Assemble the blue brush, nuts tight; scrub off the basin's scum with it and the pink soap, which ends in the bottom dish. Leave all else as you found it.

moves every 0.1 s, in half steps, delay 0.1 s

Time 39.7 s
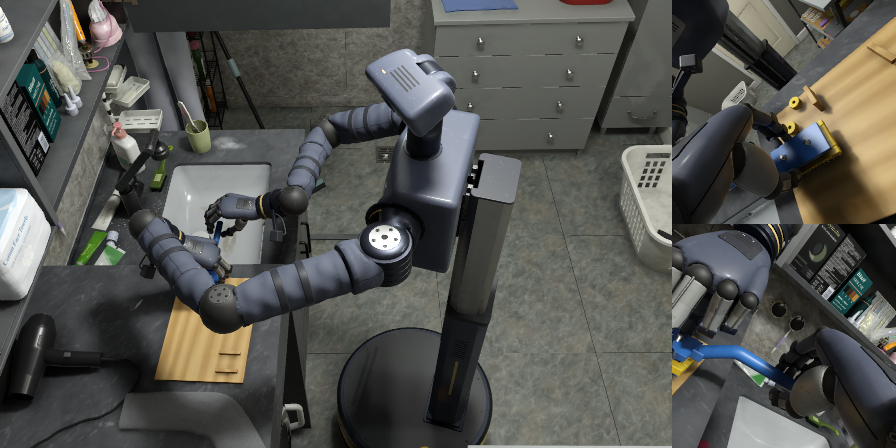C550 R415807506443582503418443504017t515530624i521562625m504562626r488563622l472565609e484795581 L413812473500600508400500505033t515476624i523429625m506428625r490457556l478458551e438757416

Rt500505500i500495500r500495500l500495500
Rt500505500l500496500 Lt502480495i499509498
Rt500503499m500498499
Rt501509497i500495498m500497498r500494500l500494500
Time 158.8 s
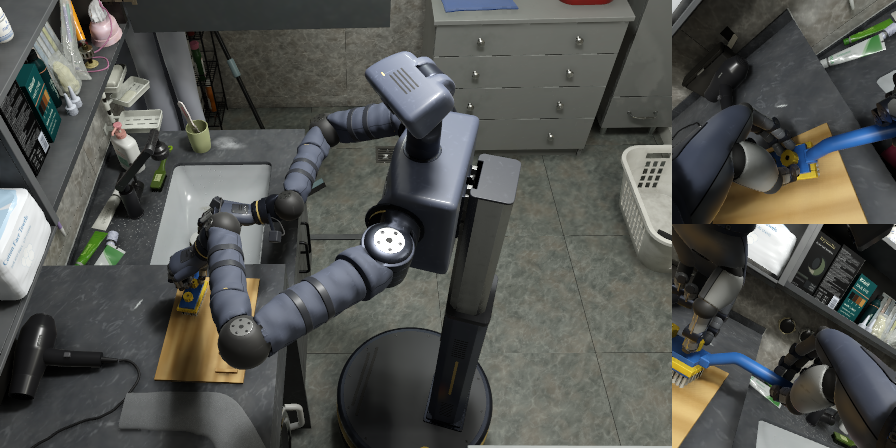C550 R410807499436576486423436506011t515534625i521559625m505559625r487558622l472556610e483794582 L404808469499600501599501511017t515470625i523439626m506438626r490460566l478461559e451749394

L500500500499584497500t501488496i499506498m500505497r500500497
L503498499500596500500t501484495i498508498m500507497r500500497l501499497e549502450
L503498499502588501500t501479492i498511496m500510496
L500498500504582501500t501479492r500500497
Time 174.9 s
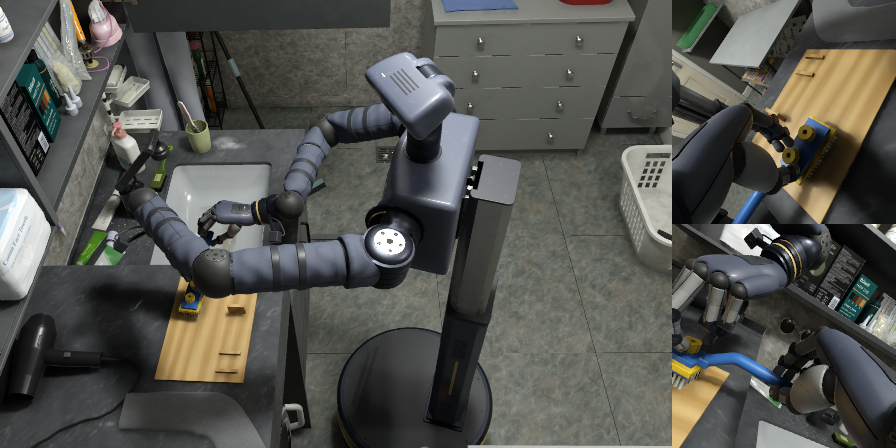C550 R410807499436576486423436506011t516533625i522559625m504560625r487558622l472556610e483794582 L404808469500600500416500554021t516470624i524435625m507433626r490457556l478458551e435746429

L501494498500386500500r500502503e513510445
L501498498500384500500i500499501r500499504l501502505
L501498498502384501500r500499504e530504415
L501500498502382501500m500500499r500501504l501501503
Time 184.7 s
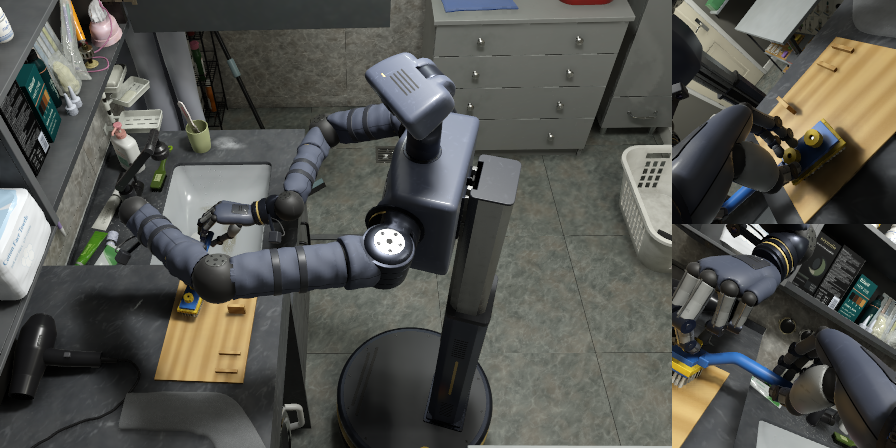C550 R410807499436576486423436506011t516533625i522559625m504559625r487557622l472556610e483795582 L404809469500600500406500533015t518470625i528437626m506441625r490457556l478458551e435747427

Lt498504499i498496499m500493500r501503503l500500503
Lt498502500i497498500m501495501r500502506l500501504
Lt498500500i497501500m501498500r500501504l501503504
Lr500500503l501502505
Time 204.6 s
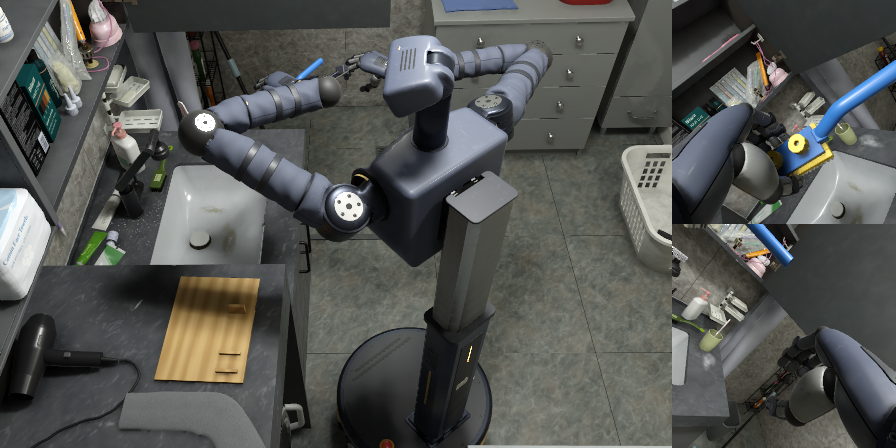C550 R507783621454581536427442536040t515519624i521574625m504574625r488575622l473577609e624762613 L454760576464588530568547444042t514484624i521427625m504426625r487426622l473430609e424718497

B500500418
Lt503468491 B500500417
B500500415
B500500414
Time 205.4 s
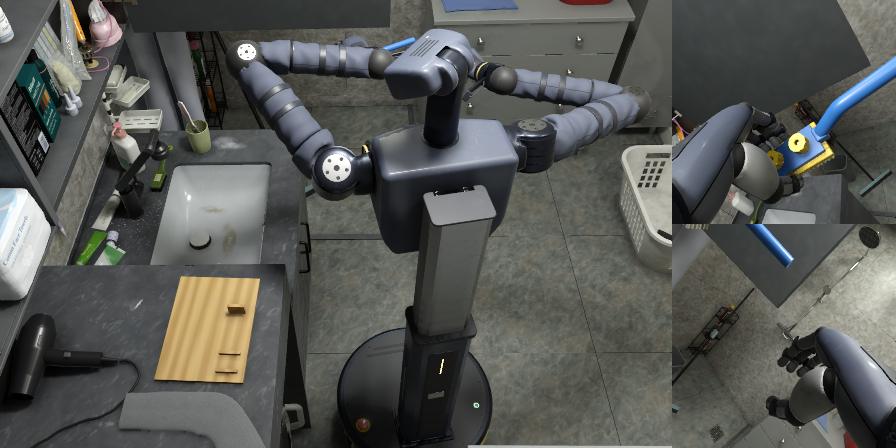C550 R575783625477581554454442567040t515519624i521574625m504574625r488575622l473577609e672762562 L506760611482588544532547418042t516483624i521426625m504426625r487427622l473430609e441718556

B500500411
B500500411
B500500412
B500500413
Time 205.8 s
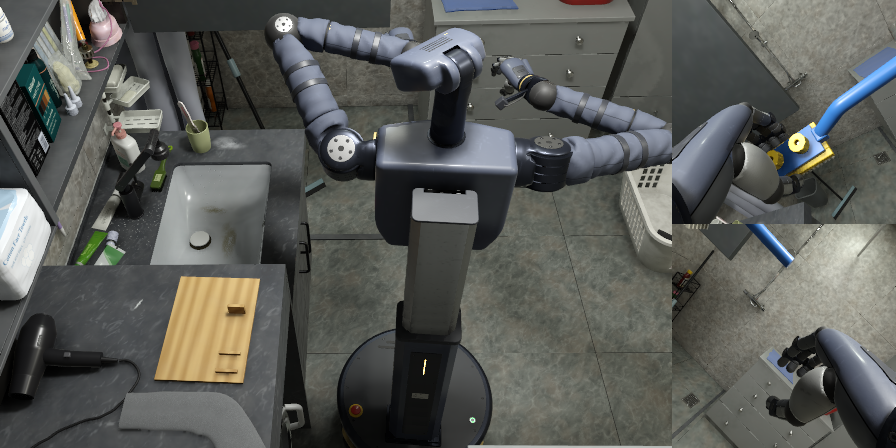C550 R608783613492581558473442577040t515519624i521574625m504574625r488575622l473577609e686762527 L538760618495588547510547412042t516483624i521426625m504426625r487427622l473430609e461718582

B500500414
B500500415
Lt501468491r501505498 B500500417
B500500419
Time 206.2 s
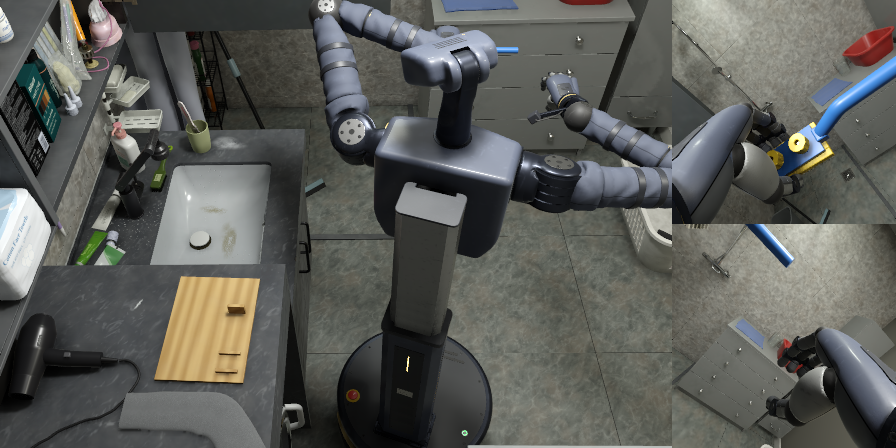C550 R637783595507581558493442581040t515519624i521574625m504574625r488575622l473577609e690762491 L570760617506588547487547413042t516483624i521426625m504426625r487427622l473430609e487718602

B500500421
B500500424
Lr500503499 B500500426
B500500429
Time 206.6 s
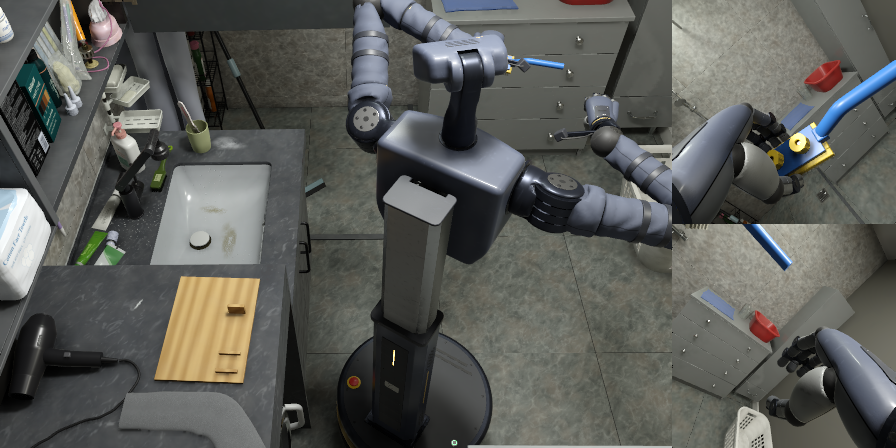C550 R658783572520581555512442581040t515519624i521574625m504574625r488575622l473577609e686762458 L598760609517588544467547418042t516484624i521427625m504426625r488427621l473430609e514718613

B500500432
B500500436
B500500439
B500499443
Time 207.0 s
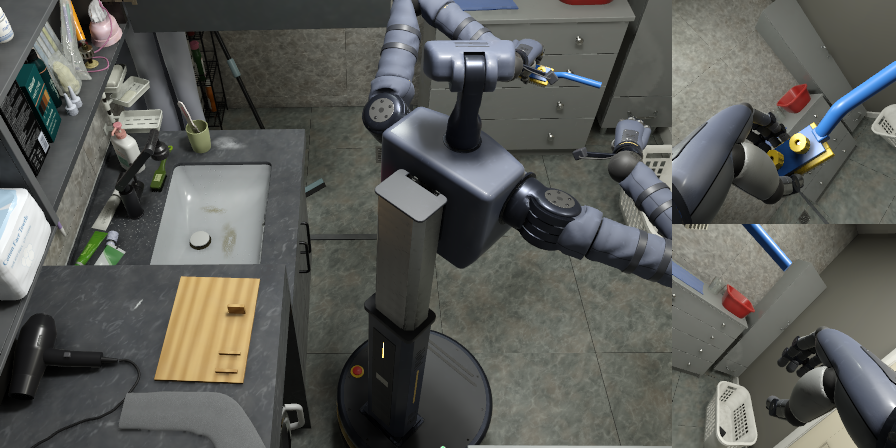C550 R671783548531581550528442576040t515519624i521574625m504574625r488575622l473577609e675762431 L620760596525588540452547426042t516483624i521426625m504426625r488426621l473430609e539718618

B500499447
R499500502 B499499451
B499499454
L497498501 B500499458
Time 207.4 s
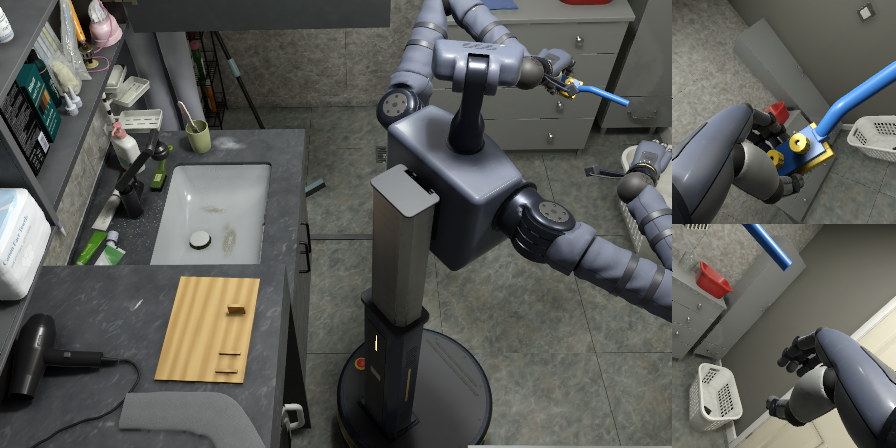C550 R678783529538581545540442571040t515519624i521574625m504574625r488575622l473577609e664762412 L635760584531588535441547434042t516483624i521426625m504426625r488426621l473430609e559718618

Lt500468491m500510497r500503500 B500499463
R499500502 B500499469
L497500501 B500499473
B500499477
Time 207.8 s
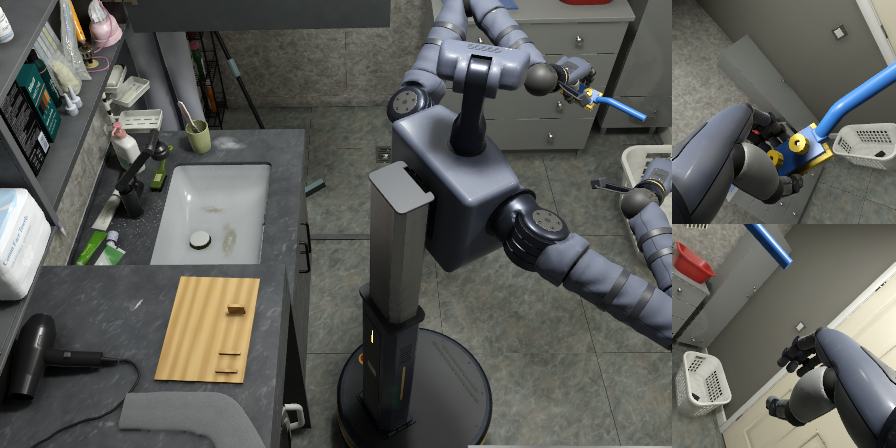C550 R681783515543581540547442567040t515519624i521574625m504574625r488575622l473577609e654762399 L644760575535588532434547441042t515483624i521427625m504426625r488426621l473430609e573718616

B500499482
B500499487
R499500502 B500499492
L499500502 B500499496
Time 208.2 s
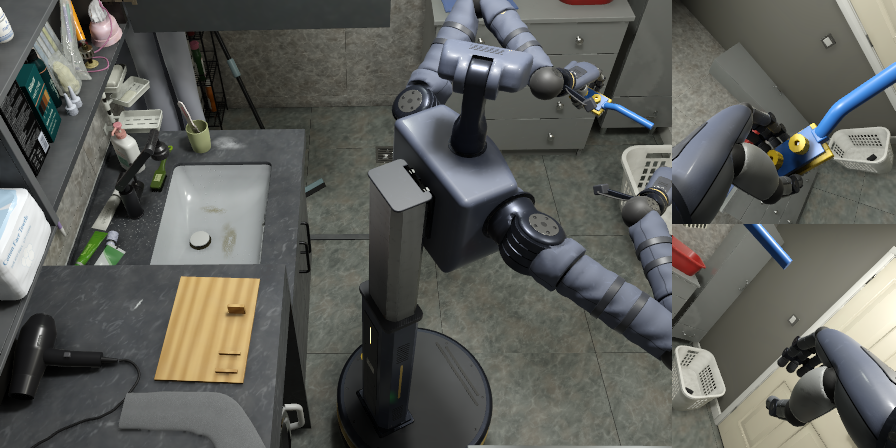C550 R682783508545581538550442564040t515519624i521574625m504574625r488575622l473577609e649762394 L648760570536588530431547444042t515483624i521427625m504426625r488426621l473430609e580718615

hold
hold
hold
hold
R494518498 L496518499500504500500 B500500500
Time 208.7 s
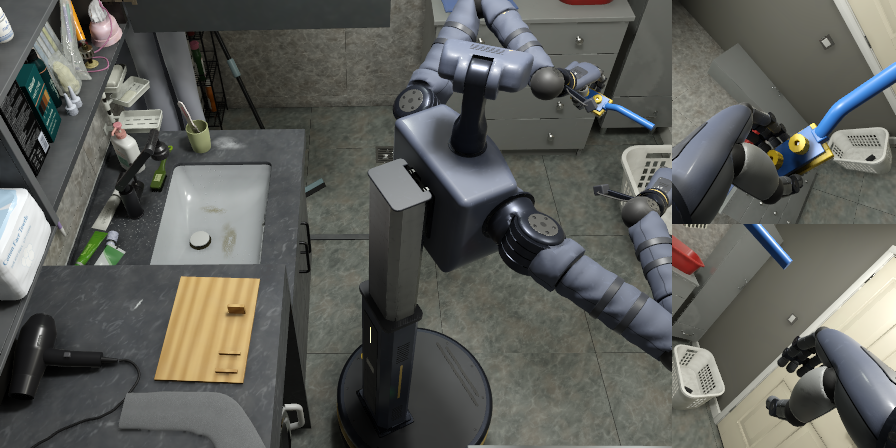C550 R682783508545581538550442564040t515519624i521574625m504574625r488575622l473577609e648762393 L649760570537588530431547445042t515483624i521427625m504426625r488426621l473430609e581718614

R491540495 L492542497500510500500
R486566493 L488576498500520500500
R480582491 L484602497500526500500e491556533
R481574493 L480620495498532499500e486570533
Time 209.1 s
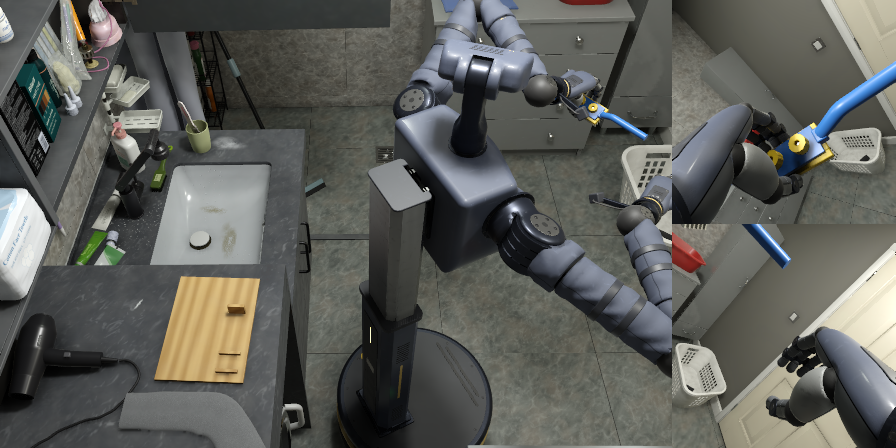C550 R681790507545581538551442564040t515519624i521574625m504574625r488575622l473577609e647765392 L647769569539588527427547450042t515483624i521427625m504426625r488426621l473430609e581723617

R487552495498500499500 L481626493498532499500e487576531
R492528497 L485596495500524500500e487560525
L492544497500512500500e492528510
Lt502468492
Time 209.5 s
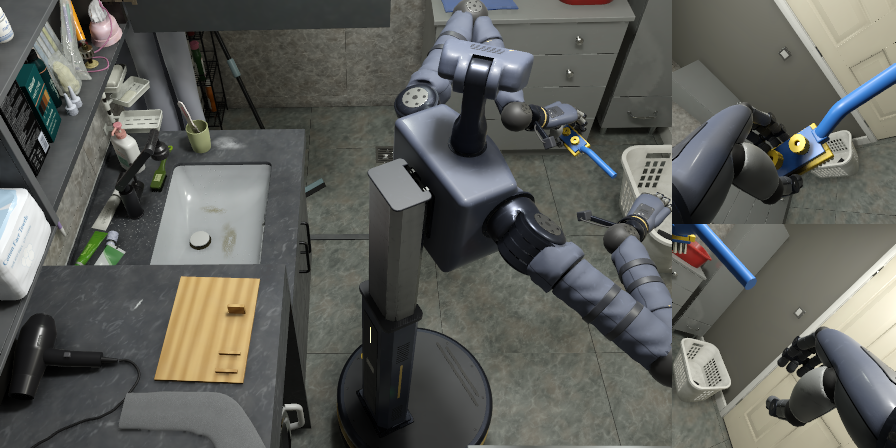C550 R678802506545581537550442564040t515519624i521574625m504574625r488575622l473577609e645770391 L644793568543588518418547467042t514483624i521427625m504426625r488426621l473430609e578737623

hold
hold
hold
hold
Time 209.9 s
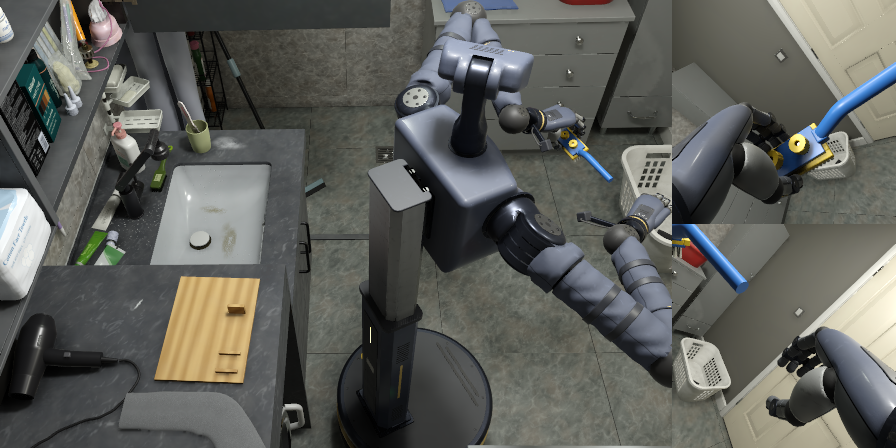C550 R678802506545581537550442564040t515519624i521574625m504574625r488575622l473577609e645770391 L644794567544588517418547468042t515484624i521427625m504426625r488426621l473430609e578738624

hold
hold
hold
L502514501500508500500
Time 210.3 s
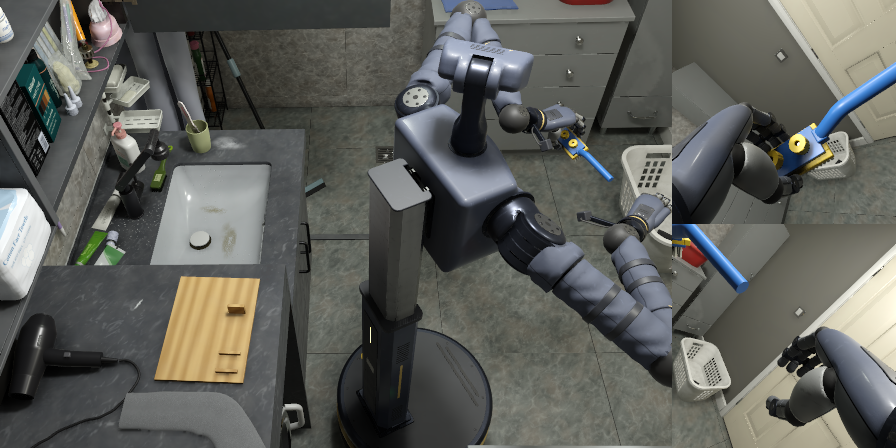C550 R678802506545581537550442564040t515519624i521574625m504574625r488575622l473577609e645770391 L644794567544588517418547468042t515484624i521427625m504426625r488426621l473430609e578738624

L505536504500518500500
L504564508498532499500
L498586506498540499500
L482596498498528499500
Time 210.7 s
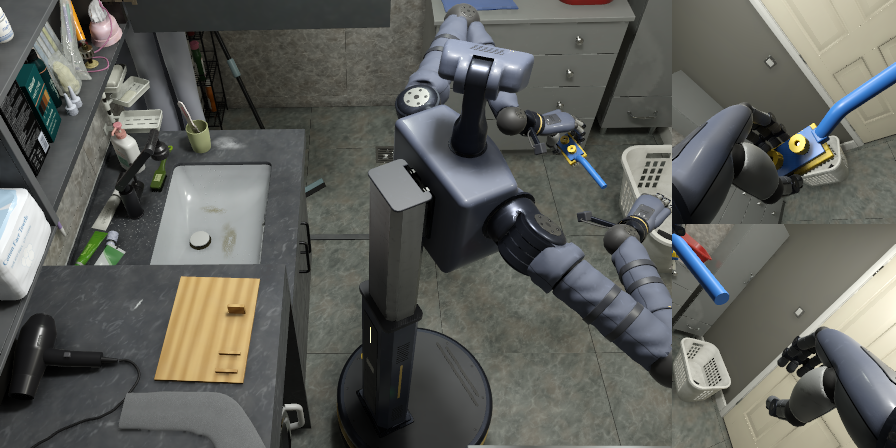C550 R678802506545581537550442564040t515519624i521574625m504574625r488575622l473577609e645770391 L645801568546588512414547478042t515484624i521427625m504426625r488426621l473430609e572743627

L470592489500512500500
L473570486e497562501
L481544489e494548500
L487520493e491530501
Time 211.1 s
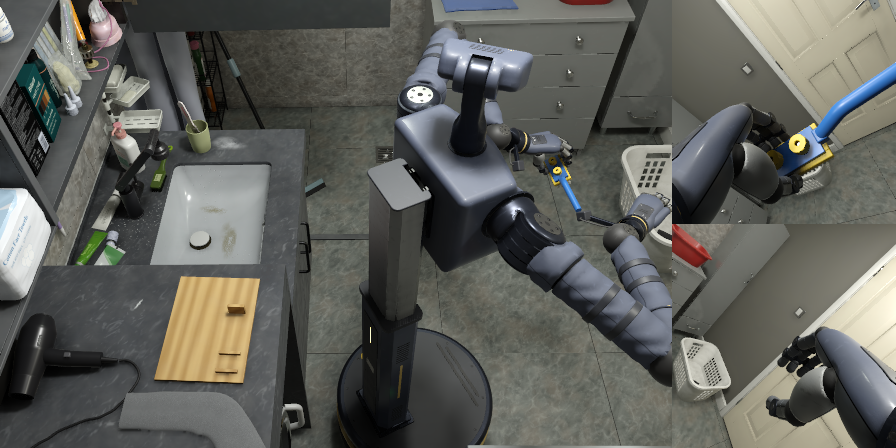C550 R678802506545581537550443564040t515519624i521574625m504574625r488575622l473577609e645770391 L641820566547588506412547490042t515484624i521427625m504426625r488426621l473430609e568757630

hold
Lt503468491
hold
hold
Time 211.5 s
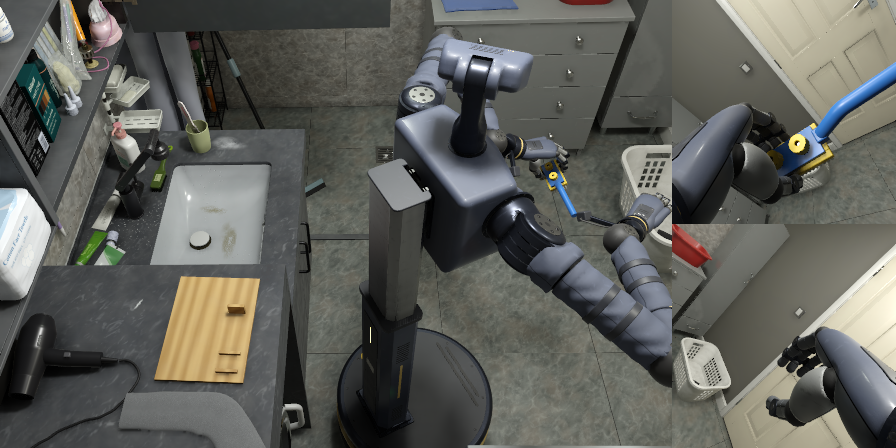C550 R677802506545581537550442564040t515519624i521574625m504574625r488575622l473577609e645770391 L639822566547588506412547490042t515484624i521427625m504426625r488426621l473430609e567761630

hold
hold
hold
Re494512498
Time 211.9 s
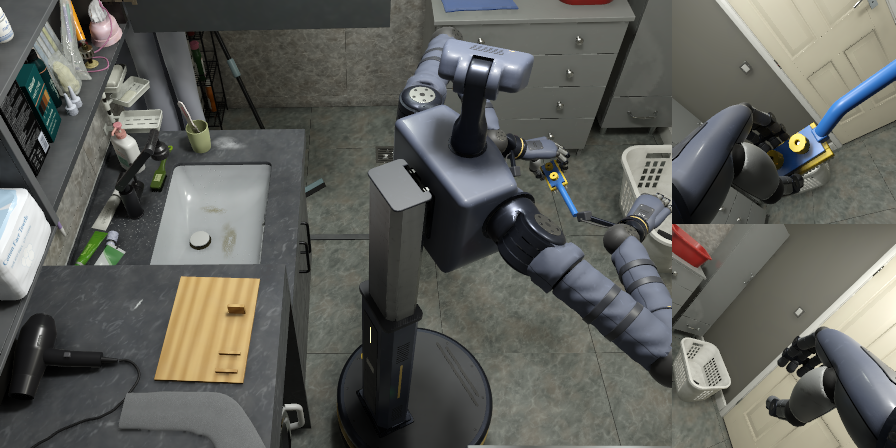C550 R678802506545581537550442564040t515519624i521574625m504574625r488575622l473577609e645770391 L639822566547588506412547490042t515483624i521426625m504426625r488426621l473430609e567761630

Re488530498
Re486536497
Re484538497
Re483540500
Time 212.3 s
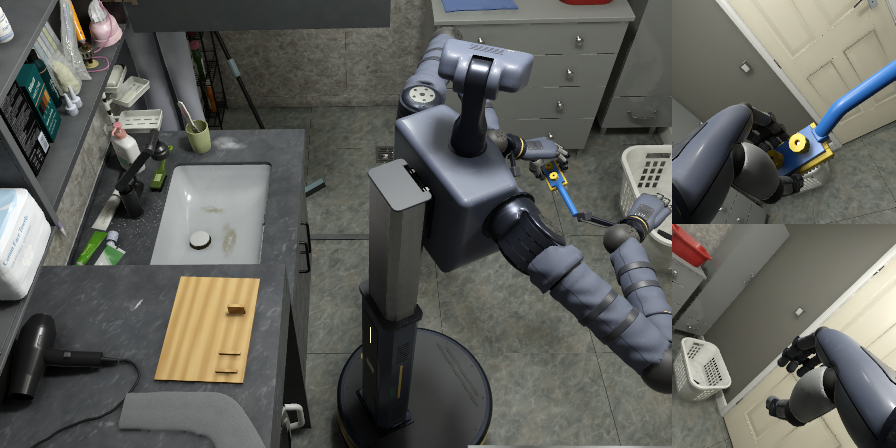C550 R678802506545581537550443564040t515519624i521574625m504574625r488575622l473577609e643774391 L639822566547588506412547490042t515483624i521426625m504426625r488426621l473430609e567761630

Re481544500
Re480548503
Re476552507
Re473556510
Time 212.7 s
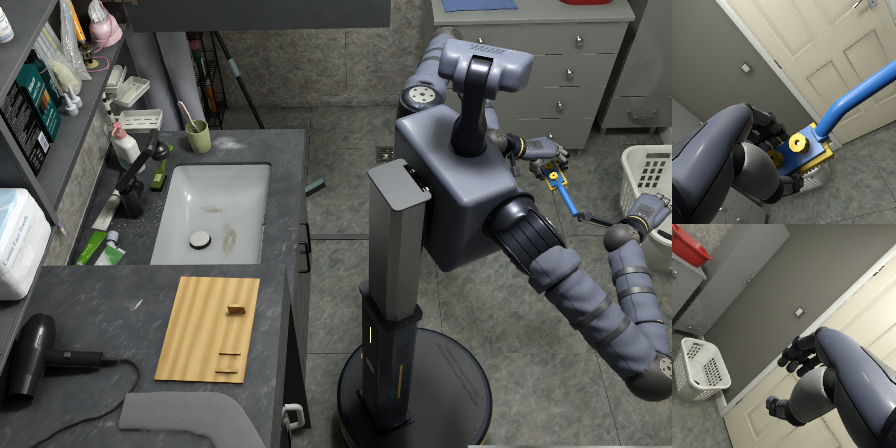C550 R678802506545581537550443564040t515519624i521574625m504574625r488575622l473577609e639784391 L639822566547588506412547490042t515483624i521426625m504426625r488426621l473430609e567761630

Re470560513
Re468564518
Re466566524
Re462570529
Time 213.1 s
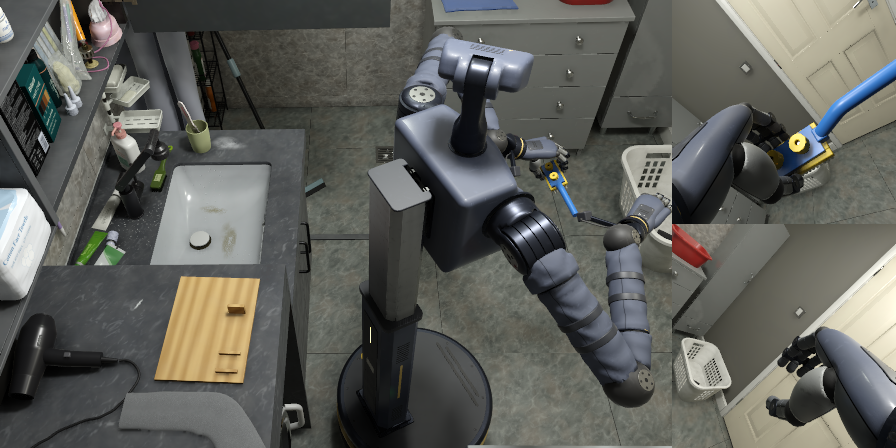C550 R678802506545581537550443564040t515519624i521574625m504574625r488575622l473577609e633796394 L639822566547588506412547490042t516483624i521426625m504426625r488426621l473430609e567761630

Re458572536
Re455572544
Re453570549
Re452568557
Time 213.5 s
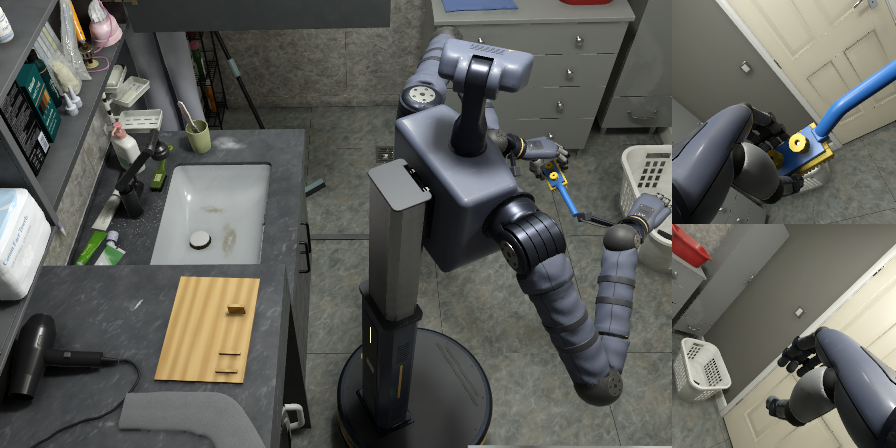C550 R678802506545581537550442564040t515519624i521574625m504574625r488575622l473577609e624811402 L639822566547588506412547490042t516483624i521426625m504426625r488426621l473430609e567761630

Re452566566
Re451560572
Re467538552
Lt501468492
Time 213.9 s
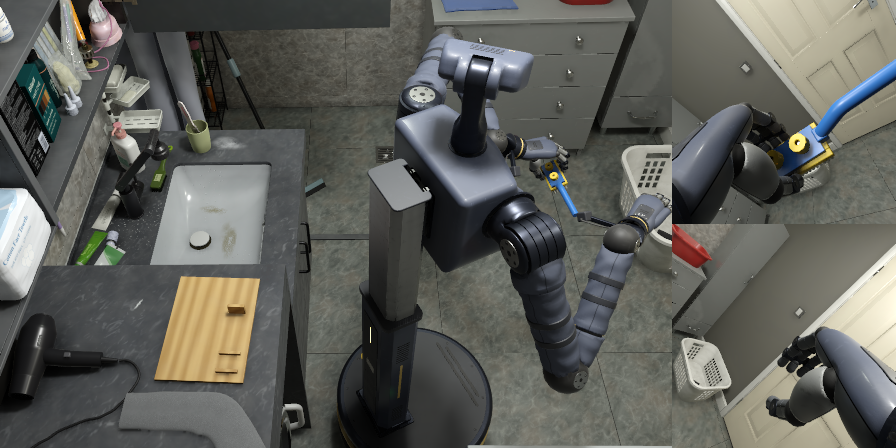C550 R677802506545581538550442564040t515519624i521574625m504574625r488575622l473577609e614825415 L639822566547588506412547490042t516483624i521426625m504426625r488426621l473430609e567761630

hold
hold
R501500498 L501500498
R500510500e500512500 L500510500e500512500
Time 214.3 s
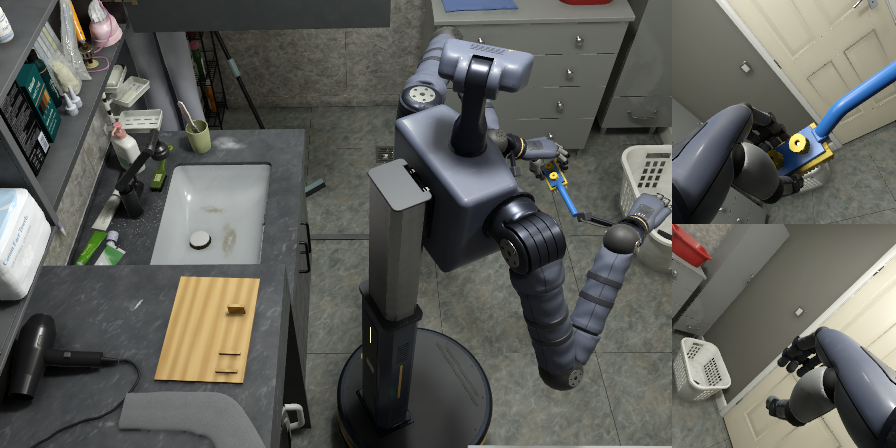C550 R678803506545581537550443564040t515519624i521574625m504574625r488575622l473577609e612826418 L639822565547588506412547490042t515484625i521427625m504426625r488426621l473430609e567761630

R500526500e499528502 L500526500e497528501
R500542500e496540501 L500542500e497540501
R502550501e491542497 L500550500e500546500
R500546500e494540498 L498546499e500544500
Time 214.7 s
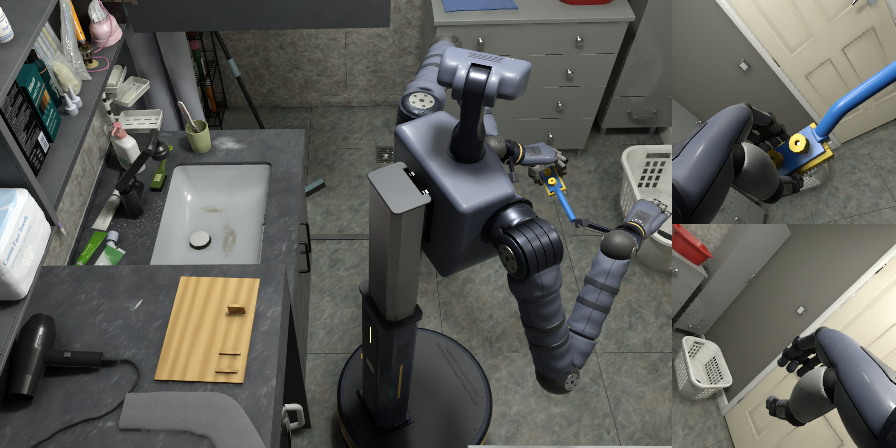C550 R678809506545581537550442564040t515519624i521574625m504574625r488575622l473577609e612831418 L639829566547588506412547490042t515484625i521427625m504426625r488426621l473430609e567766630

R498540499e498540499 L498540499e500540500
R498538499e500540500 L500536500e499538502
R500538500e502540501 L500536500e499538502
R500532500e506540500 L500532500e497534501
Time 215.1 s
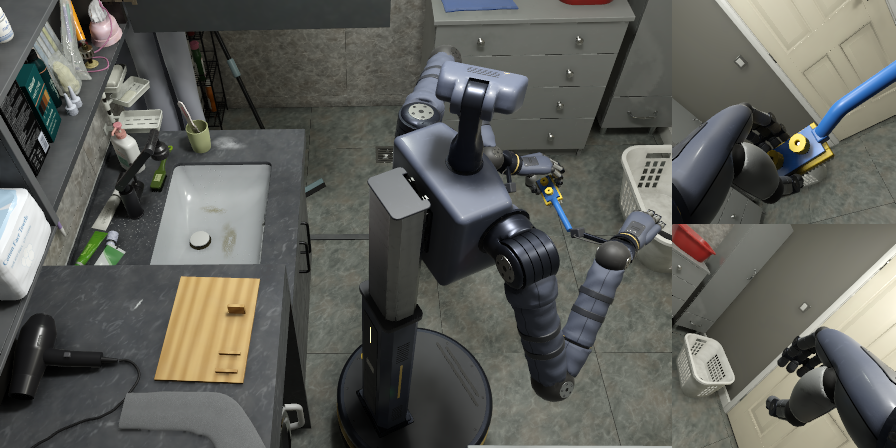C550 R678818506545581537550442564040t515519624i521574625m504574625r488575622l473577609e611840417 L639838565547588506412547490042t515484625i521427625m504426625r488426621l473430609e567775630

R500518500e512530502 L500520500e497522501
Re508514503
hold
L498498499
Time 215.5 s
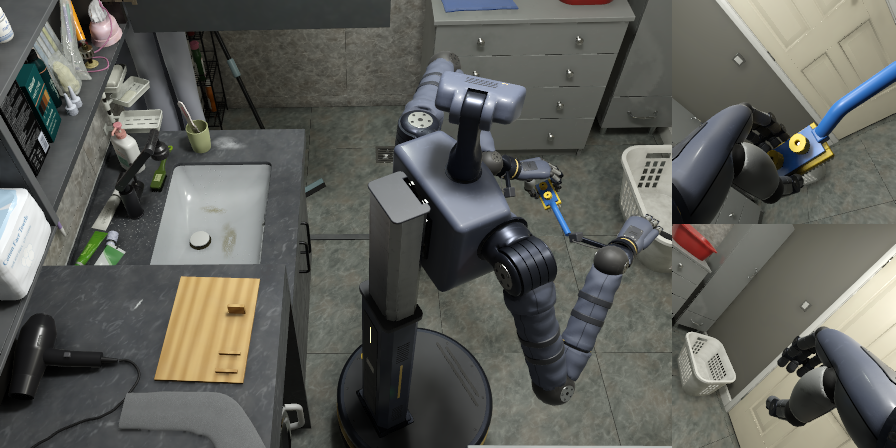C550 R678822506545581537550442564040t515519624i521574625m504574625r488575622l473577609e613846418 L639842566547588506412547490042t515484625i521427625m504426625r488426621l473430609e567780630

hold
hold
hold
B500500501
B501500504
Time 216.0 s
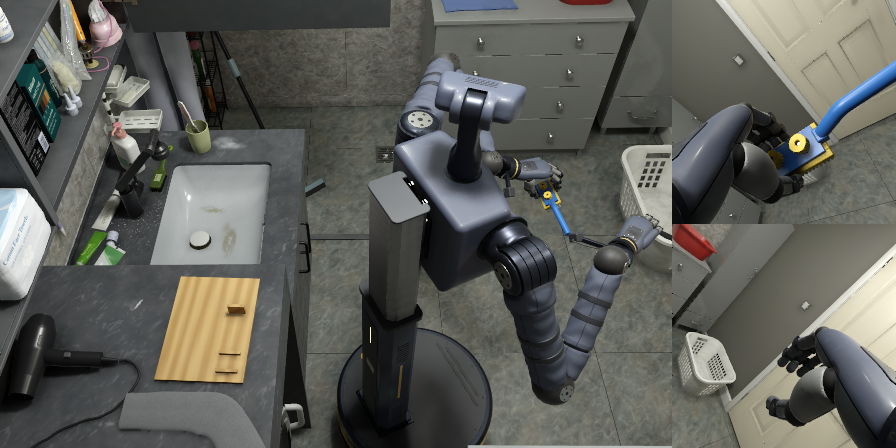C550 R678822506545581537550442564040t515519624i521574625m504574625r488575622l473577609e613846418 L639842566547588506412547490042t515484625i521427625m504426625r488426621l473430609e567780630

B503500509
B505500514
B506500518
B508500522
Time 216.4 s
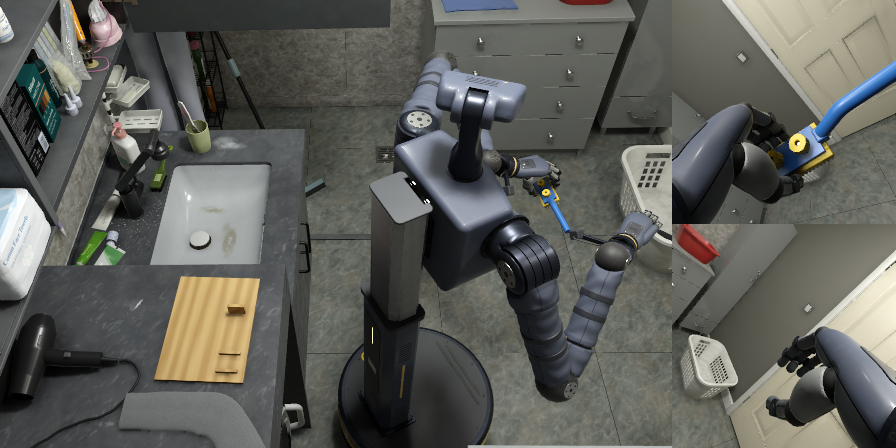C550 R678822510544581539549442566040t515519624i521574625m504574625r488575622l473577609e615846420 L638842569546588507413547487042t515484625i521427625m504426625r488426621l473430609e565780631

R499500502 B509500527
B511500531
L499500502 B512500535
B514500539
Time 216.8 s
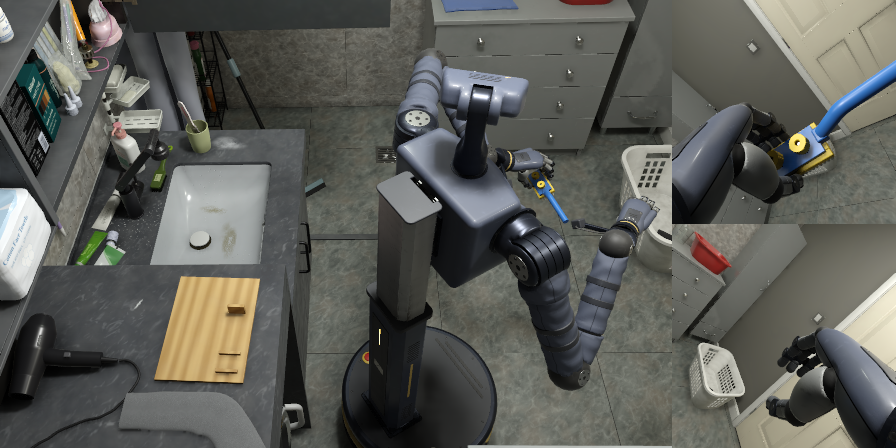C550 R680822523541581542543442570040t515519624i521574625m504574625r488575622l473577609e624846427 L636842577546588511414547480042t515484625i521427625m504426625r488426621l473430609e558780633

B515501544
B516501547
B517501550
B519501553
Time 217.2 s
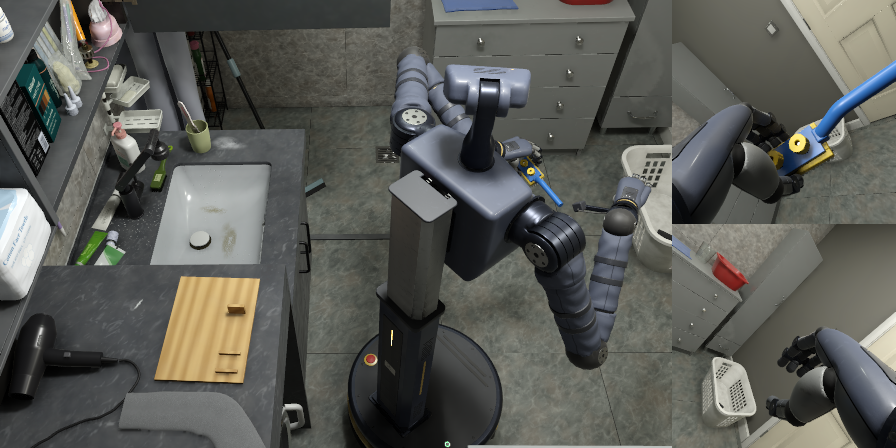C550 R681822543535581547534442575040t515519624i521574625m504574625r488575622l473577609e637846440 L629842591544588517417547469042t515484625i521427625m504426625r488426621l473430609e545780636

B520501558
B521501561
R499500502 L497500501 B522501564
B523502567
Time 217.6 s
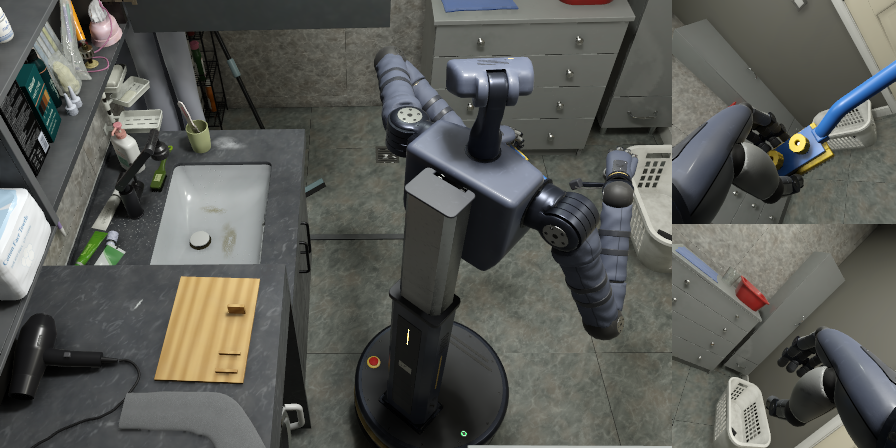C550 R678822569526581552520442579040t515519624i521574625m504574625r488575622l473577609e652846459 L619842608540588524424547455042t515484625i521427625m504426625r488426621l473430609e529780638

B524502571
B525502572
B526502574
L500498500 B527502577
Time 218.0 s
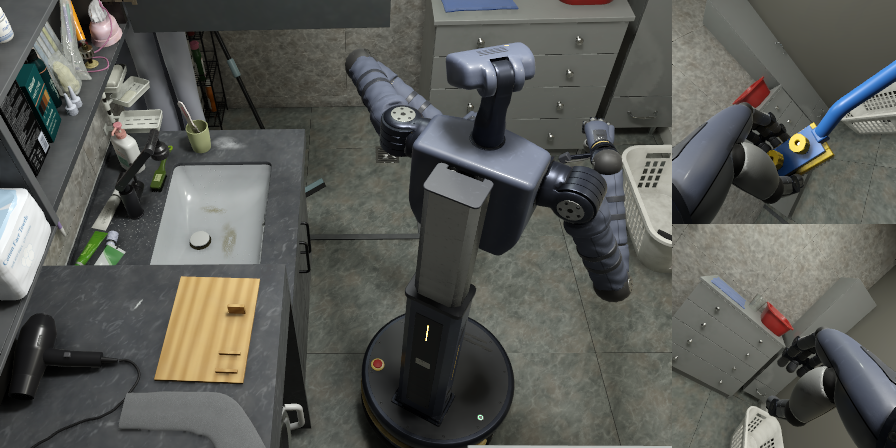C550 R668822600515581557503442582040t515519624i521574625m504574625r488575622l473577609e666846487 L602842625534588532435547440042t515484625i521427625m504426625r488426621l473430609e508780636

Lt500468491i500517496 B528502579
R497500501 B529502581
B529503583
B529503584
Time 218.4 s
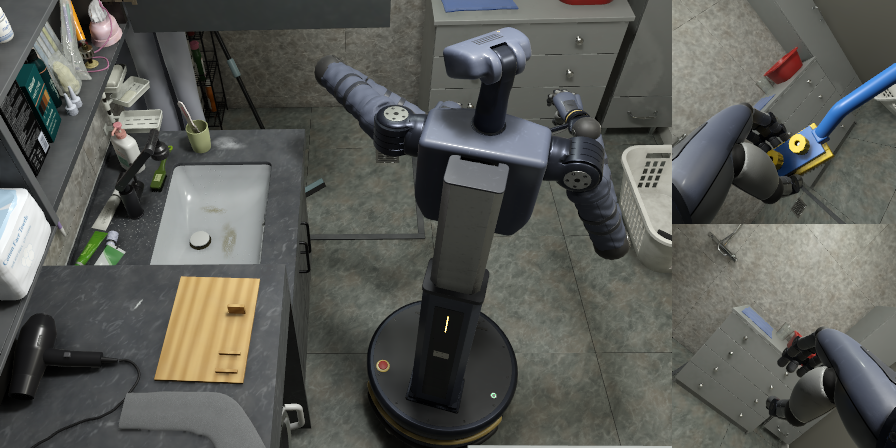C550 R650822632501581558484442580040t515519624i521574625m504574625r488575622l473577609e674846520 L580842641526588539451547427042t514484624i521427625m504426625r488426621l473430609e486780629

B530503584
B530503584
B530503586
B531503587
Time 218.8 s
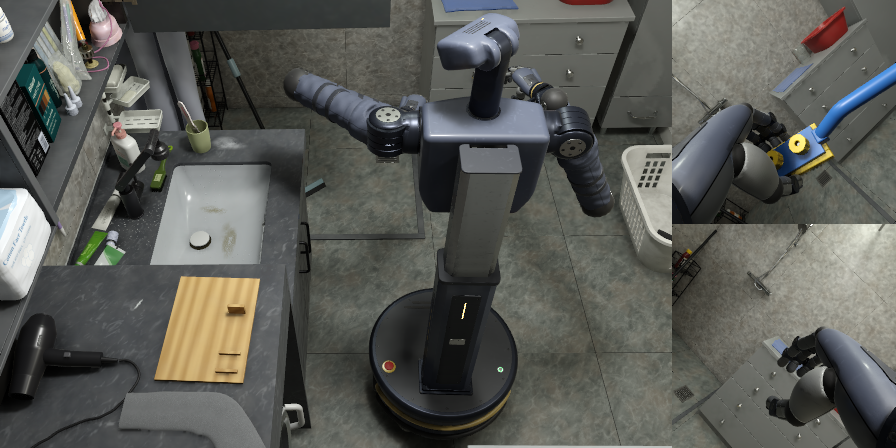C550 R622822660486581557464443573040t515519624i521574625m504574625r488575622l473577609e674846558 L552842650515588544471547416042t514484624i521427625m504426625r488426621l473430609e465780615

R499498497502498501500 B531503587
L498500499 B531503588
R500500500500500500500 B531503588
B531503587
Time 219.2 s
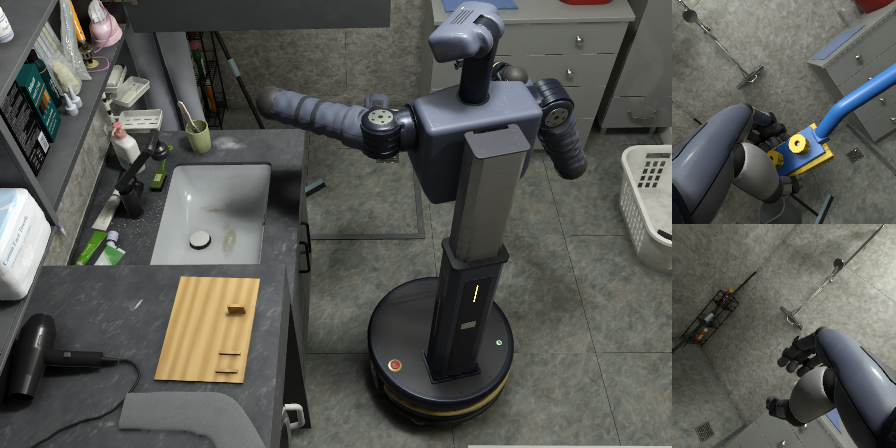C550 R587822680471581551445442560040t515519624i521574625m504574625r488575622l473577609e664846595 L521842653503588547494547412042t514484624i521427625m504426625r488426621l473430609e447780595

Lt502468492 B530503587
B530503587
B530503586
B530503584
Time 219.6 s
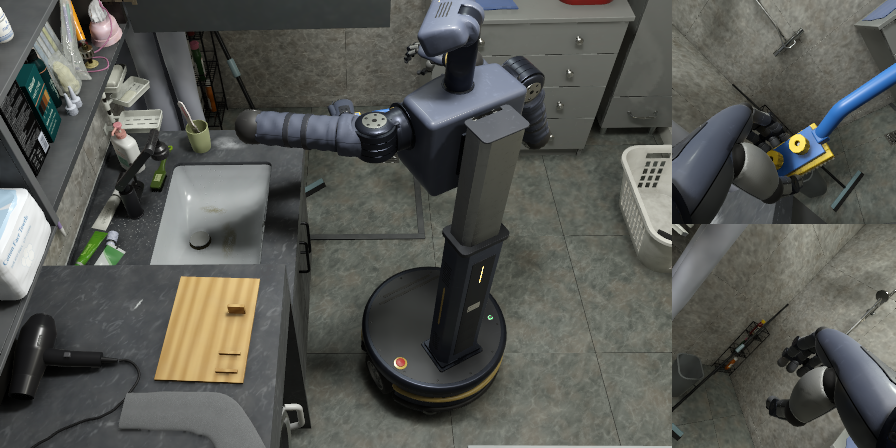C550 R548822691459581542432442544040t515519624i521574625m504574625r488575622l473577609e644846629 L492842647490588546518547413042t514484624i521427625m504426625r488426621l473430609e435780572

B529503583
B529503581
B528503580
B527503578
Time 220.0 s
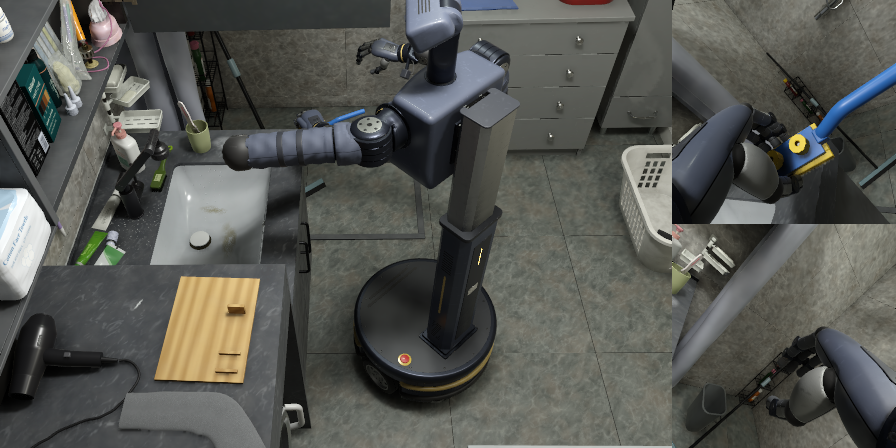C550 R509822691449581530423442526040t515519624i521574625m504574625r488575622l473577609e618846656 L466842635479588542539547421042t514484625i521427625m504426625r488426621l473430609e429780548

B526503576
B526503573
Lt503468491 B525503570
B524503566
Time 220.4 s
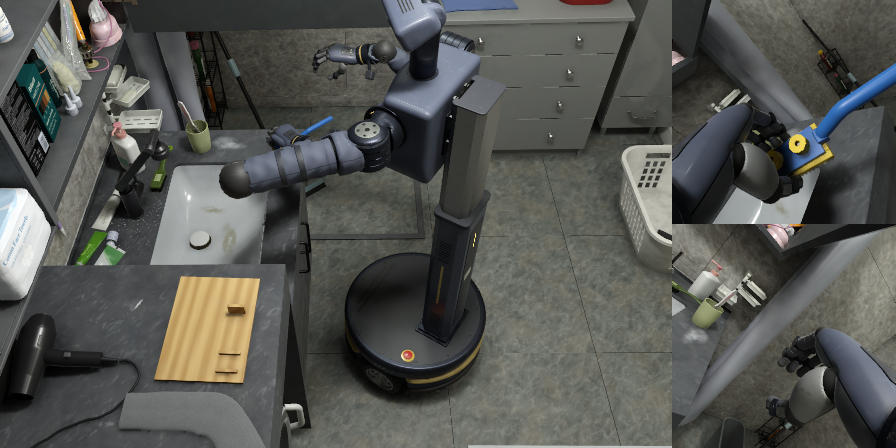C550 R474822682444581517419442507040t515519624i521574625m504574625r488575622l473577609e588846674 L445842617470588536556547432042t514484625i521427625m504426625r488426621l473430609e430780524

B523502563
R503498499 B522502560
L502498501 B521502558
B520502555
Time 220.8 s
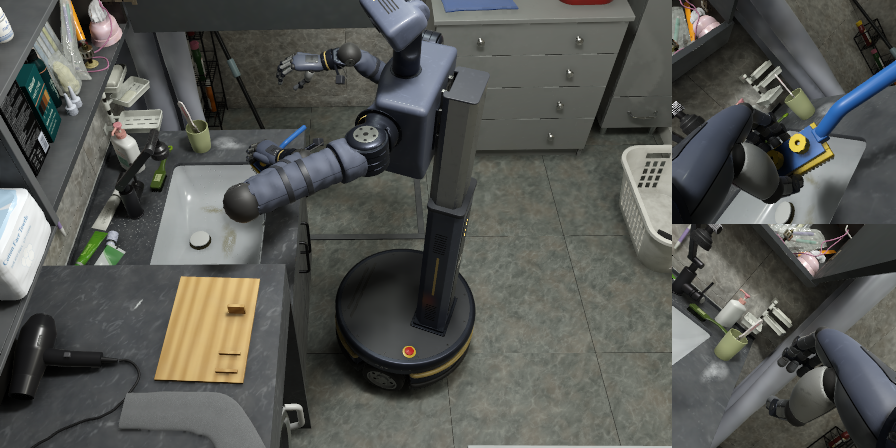C550 R447822669442581506419442491040t515519624i521574625m504574625r488575622l473577609e559846683 L431842600463588530568547444042t515483624i521427625m504426625r488426621l473430609e435780505

R502500501 B518502551
B517502548
B516502545
B515502540
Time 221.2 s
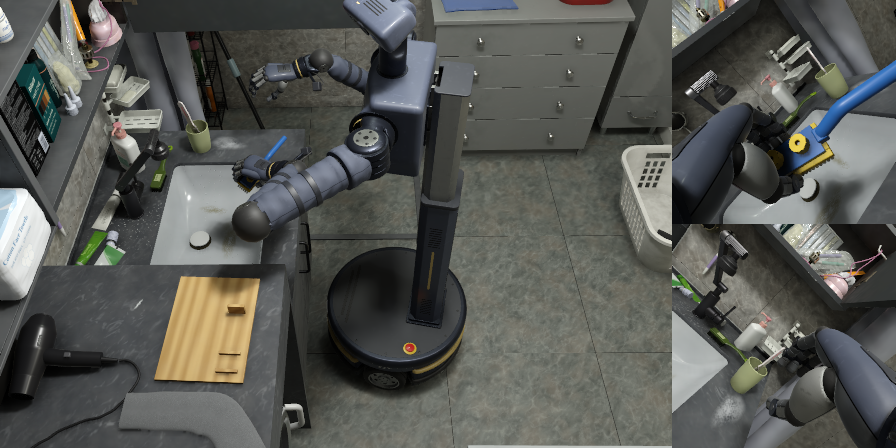C550 R427822654441581497421442478040t515519624i521574625m504574625r488575622l473577609e535846686 L423842584459588523576547456042t515483624i521427625m504426625r488426621l473430609e442780490

B513502536
B512502533
B510502529
B509501525
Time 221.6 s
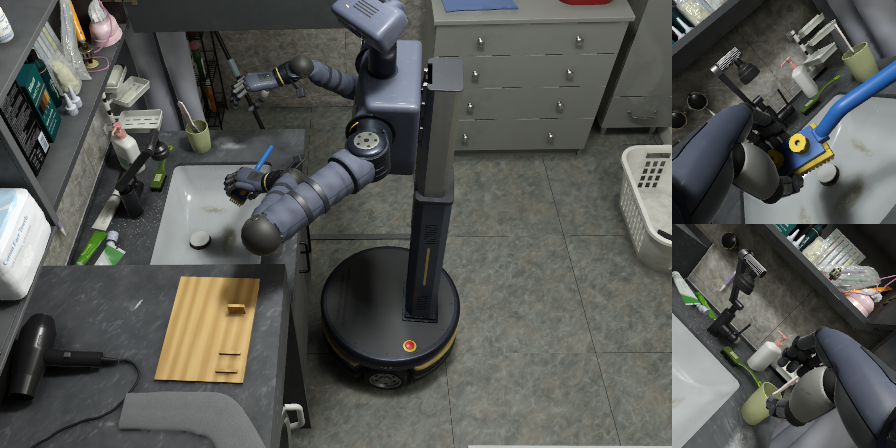C550 R415822642442581490424442469040t515519624i521574625m504574625r488575622l473577609e517846686 L418842571457588518581547465042t515483624i521427625m504426625r488426621l473430609e448780480

B507501521
L501500503 B506501519
R501500503 B505501515
L499498502 B503501512
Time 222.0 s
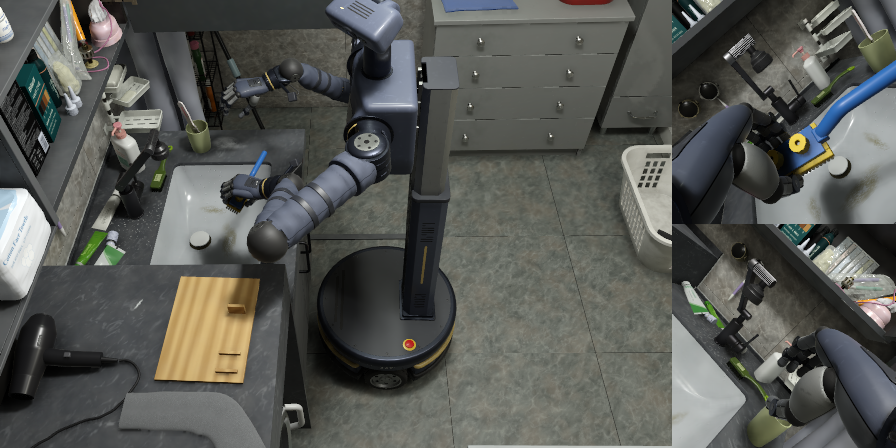C550 R409822635443581487426442465040t515519624i521574625m504574625r488575622l473577609e508846685 L416842565456588516583547470042t515483624i521427625m504426625r488426621l473430609e452780475

B502501507
L502498501
hold
hold
